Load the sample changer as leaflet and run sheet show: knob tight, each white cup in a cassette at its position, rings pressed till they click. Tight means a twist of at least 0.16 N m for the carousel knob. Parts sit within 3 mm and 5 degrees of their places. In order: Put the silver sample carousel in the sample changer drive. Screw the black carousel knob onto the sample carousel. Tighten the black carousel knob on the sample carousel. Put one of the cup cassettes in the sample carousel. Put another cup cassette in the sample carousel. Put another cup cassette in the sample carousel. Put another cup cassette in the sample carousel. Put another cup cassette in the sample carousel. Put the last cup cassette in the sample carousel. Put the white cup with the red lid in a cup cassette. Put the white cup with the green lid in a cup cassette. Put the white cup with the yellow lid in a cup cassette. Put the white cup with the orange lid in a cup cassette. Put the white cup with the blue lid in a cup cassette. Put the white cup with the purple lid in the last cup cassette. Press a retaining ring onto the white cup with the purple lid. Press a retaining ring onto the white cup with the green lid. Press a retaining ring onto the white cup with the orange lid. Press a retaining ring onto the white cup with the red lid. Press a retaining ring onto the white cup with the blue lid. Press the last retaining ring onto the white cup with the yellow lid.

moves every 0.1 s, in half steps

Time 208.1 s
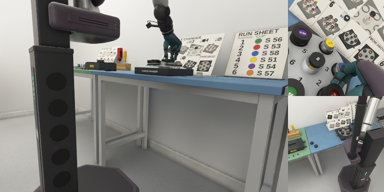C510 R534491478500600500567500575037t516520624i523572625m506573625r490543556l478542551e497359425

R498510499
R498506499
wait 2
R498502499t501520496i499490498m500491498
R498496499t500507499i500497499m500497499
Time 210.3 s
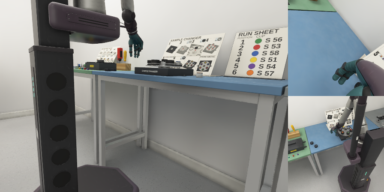C510 R480484527500600500536500593062t515508625i523585625m506586625r490540566l478540559e466352465

R384526601502474501500
R384526599502476501500
R384528599502476501500
R386530600500476500500
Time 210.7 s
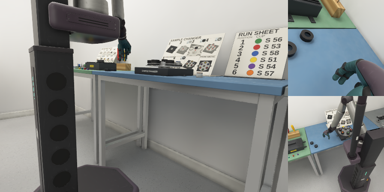C510 R459489545500600500521500598062t515508625i523585625m506586625r490540566l479539560e456358479

R386534600500476500500
R389536597502478501500
R400536588502482501500
R415534574502486501500
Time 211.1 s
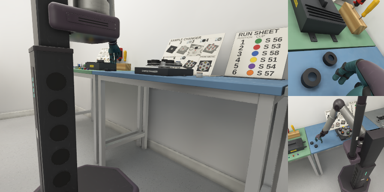C510 R439496562500600499507501600062t515508625i523585625m506586625r490540566l479539560e443367491

R439530552
R460524533503496499500
R480514517
hold
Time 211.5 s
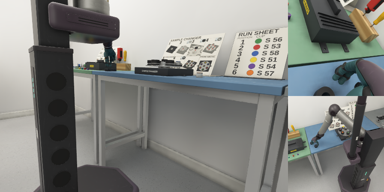C510 R430501570500600500503500600062t515508625i523585625m506586625r490540566l479539560e435373496

R498498499
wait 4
R499498496
hold
hold
R501498496
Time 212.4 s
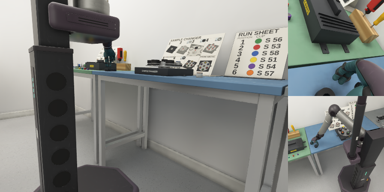C510 R430501570500600500503500600062t515508625i523585625m506586625r490540566l479539560e435373496

hold
hold
R501510496
R501522496
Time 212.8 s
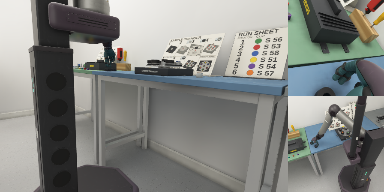C510 R430502570500600500503500600062t515508625i523585625m506586625r490540566l479539560e435374497

R501534496e522526522
R501536498e522528522
R501524498499500502500e516520516
hold
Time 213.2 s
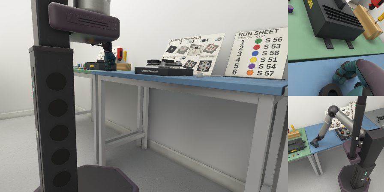C510 R430507570500600500503500600062t515508625i523585625m506586625r490540566l479539560e439378500

hold
hold
hold
R499500497t500512500i500488500m500488500
R499502497
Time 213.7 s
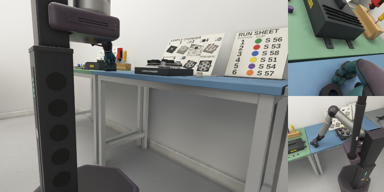C510 R430507570500600500503500600051t515513625i524579625m506580626r490540566l479539560e439378500

Rt500511500i500488500m500488500
Rt500509500i500495500
Rt500499500i500499500m500499500
R501496496t501511498i499495499m500495498r500500499l500501499
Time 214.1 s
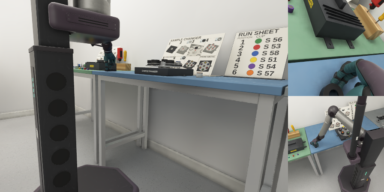C510 R430508570500600500503500600041t515517625i524574626m506574626r490540566l479539560e439378500

R501484496t502522494i499489497m500489496r500500497l500500497
R504468495t502530491i499486496m500486495l501500497
R519446485501502498500i499486497r500500497l501500497
R541432469501504498500t502530491i498485497m499484495r500500497l501501497
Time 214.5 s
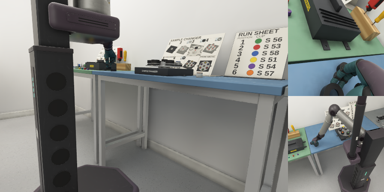C510 R432502569500600500504500600037t515520624i524573625m507573625r490540562l479539556e439375498

R573430448500510500500
R600434431500516500500r500500497l500500498
R616446420500520500500t502528492r500500497l500500498
R622454413500522500500t502527493i499486497m500486496l500500498
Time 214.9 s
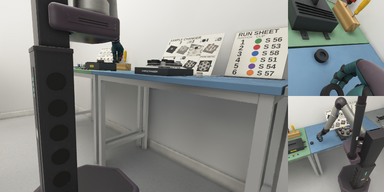C510 R450491557500600500513500599037t515520624i523572625m505573625r491540559l479540553e448363487

R625464410500522500500t502526493r499501498l500501498
R628468409500522500500t502525493i499487497
R630472409500522500500i498488497m500487496l500501499
R630474409500522500500t501524494r500501499l500501499
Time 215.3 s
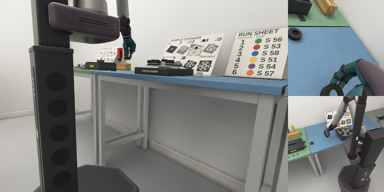C510 R473485542500600501527499596038t515520624i524572625m506573625r490541557l479541552e462356475

R630478409499522502500t501523494m500488496
R628480409497522501500r500501499l500501499
R630482409498522499500r500501499
R630484409500522500500
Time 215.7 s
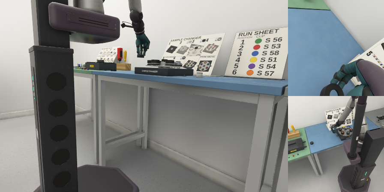C510 R496482527500600500540500592038t515519624i524572625m506573625r490542556l478542551e475353461

R630486409500522500500t502525493m500487496r500501499
R630490407500522500500
R632492408500522500500
R632494408500522500500t502526493i499487497
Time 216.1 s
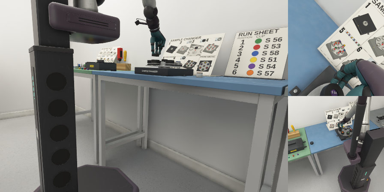C510 R519480511500600500552500586038t515520624i524572625m506573625r490543556l478542551e486354446

R630496409500522500500
R625498412500522500500
R612502420501516498500
R595508434501512498500
